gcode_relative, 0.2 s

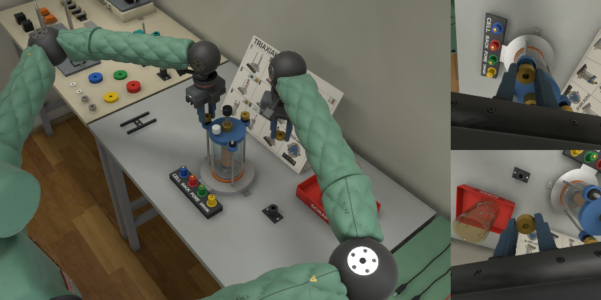R 789 -64 292, 0 0 -100, -51 86 0, 27. L 733 181 228, 0 0 -100, 100 0 0, 27. Base. Camera 82 -666 1151, 46 54 -71, 76 -65 -1

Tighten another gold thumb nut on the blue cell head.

T1 G91 G1 X0.0 Y0.0 Z0.0 A0.0 B0.0 C0.0 S0.0
T2 G91 G1 X0.0 Y0.0 Z0.0 A0.0 B-0.1 C-23.2 S0.0
